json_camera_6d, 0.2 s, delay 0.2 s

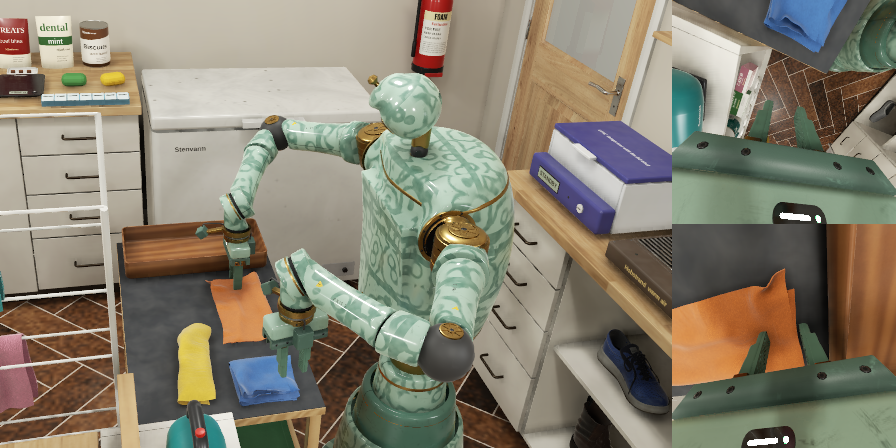R -254 140 1954, -8 88 47, -30 -47 83, 42. L -81 268 1450, -8 86 50, 90 -16 42, 31. Base. Camera 1132, 8 -86 -50
{"right": {"position": [-0.254, 0.140, 1.954], "rotation": [-0.952, 0.071, -0.298, -0.295, -0.470, 0.832], "gripper": 0.042}, "left": {"position": [-0.081, 0.268, 1.450], "rotation": [-0.437, -0.485, 0.758, 0.895, -0.158, 0.416], "gripper": 0.031}, "base": [0.000, 0.000, 0.000]}

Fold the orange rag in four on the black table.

{"right": {"position": [-0.252, 0.145, 1.951], "rotation": [-0.953, 0.074, -0.295, -0.295, -0.462, 0.836], "gripper": 0.029}, "left": {"position": [-0.081, 0.268, 1.450], "rotation": [-0.437, -0.484, 0.758, 0.896, -0.158, 0.416], "gripper": 0.031}, "base": [0.000, 0.000, 0.000]}
